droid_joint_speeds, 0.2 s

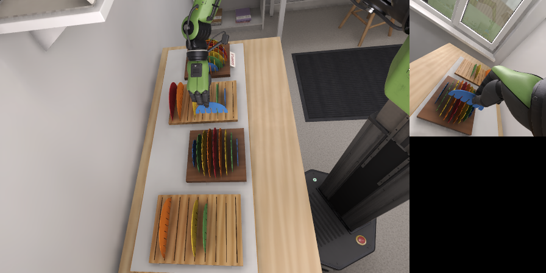R joints -49 111 97 31 68, 415 -370 228, 2 9 -100, 54 84 9, 0, tips 16 41 125, 16 54 126, 7 44 66, -10 41 59. Torso joints 880. Base. Camera 546 134 843, -10 -53 -84, -90 40 -15

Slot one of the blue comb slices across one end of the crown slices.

[-0.01, -0.01, 0.00, 0.00, -0.01, 1.00, 0.000, 0.000, 0.000, 0.000, 0.000, 0.000, 0.000, 0.000, 0.000, 0.000, 0.000, 0.000, -0.060, 0.000, 0.000, 0.00]
